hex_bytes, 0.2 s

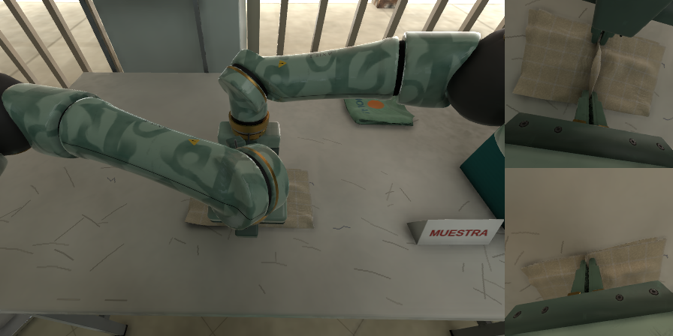R -6 400 324, 0 100 -4, 100 0 -1, 3. L -5 398 217, 1 94 34, 100 0 -3, 3. Base. Head 0 50. Camera 415, 0 77 64, 100 0 0

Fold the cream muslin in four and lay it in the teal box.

7FE7F9797800800800F438168057A2800800800F16800800800800800
